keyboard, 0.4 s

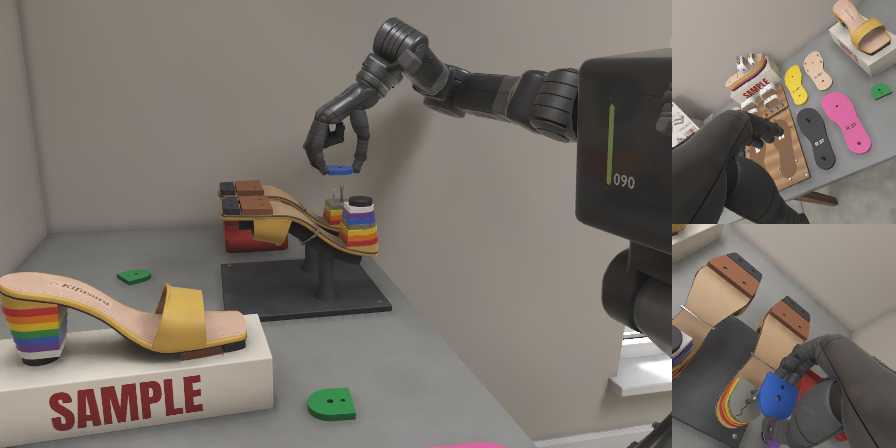R 7 158 940, 0 100 0, -98 0 -22, 40, tips 15 19 125, 23 74 126, 6 73 125, -9 40 60, -21 39 55. L 272 28 381, 0 100 0, 94 0 33, 96, tips 15 12 123, 21 -106 124, 4 -106 125, -13 -107 122, -28 -104 102. Base. Camera 343, 0 27 96, 100 -1 0

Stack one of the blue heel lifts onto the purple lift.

R> a21 f48 w63 x15 index 1 1 0 ring 0 1 -2 little 0 1 -2 L> w1
